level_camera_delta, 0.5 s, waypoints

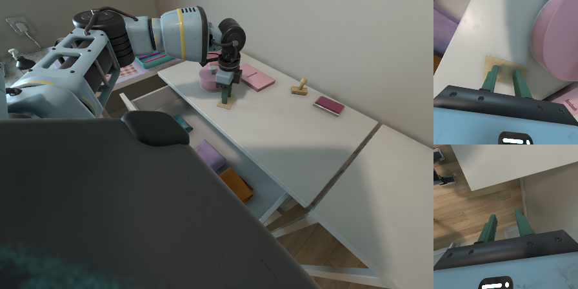R 468 280 -73, 14 98 13, 76 -19 62, 40. L 38 391 510, -1 100 1, 37 -1 93, 33. Base. Head 50 54. Camera 1226, 0 81 59, 100 0 0

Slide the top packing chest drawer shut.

R500500500 L504502494500494500500 B500500500
